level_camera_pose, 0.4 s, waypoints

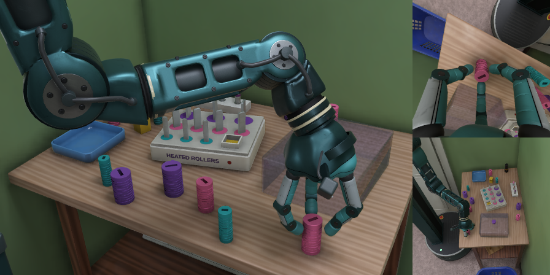R 132 452 547, -1 100 0, -81 -1 58, 36, tips 0 -26 153, 23 13 152, -23 13 152. Camera 1309, -3 49 87, 100 5 0
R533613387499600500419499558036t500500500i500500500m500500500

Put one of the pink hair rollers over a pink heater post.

R533613387499600500419499558011t500509500i493496500m507496500
